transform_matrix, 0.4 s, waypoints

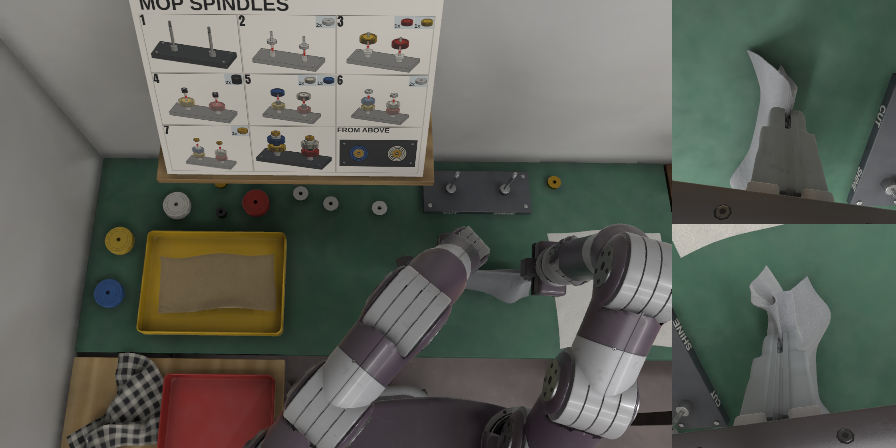R 373 -303 123, 15 -2 -99, -98 15 -15, 2. L 400 -130 121, 14 -2 -99, 98 -16 14, 2. Base. Camera 108 96 1287, 32 -2 -95, -7 -100 -1
right matrix: -0.151 -0.978 0.145 0.373 -0.989 0.150 -0.021 -0.303 -0.001 -0.147 -0.989 0.123; gripper: 0.002
left matrix: 0.158 0.978 0.136 0.400 0.987 -0.157 -0.021 -0.130 0.001 0.137 -0.991 0.121; gripper: 0.002
base: 0.000 0.000 0.000

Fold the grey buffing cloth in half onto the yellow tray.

right matrix: -0.147 -0.957 0.251 0.380 -0.989 0.143 -0.036 -0.268 -0.002 -0.254 -0.967 0.158; gripper: 0.001
left matrix: 0.150 0.957 0.248 0.405 0.989 -0.145 -0.036 -0.094 0.002 0.251 -0.968 0.156; gripper: 0.001
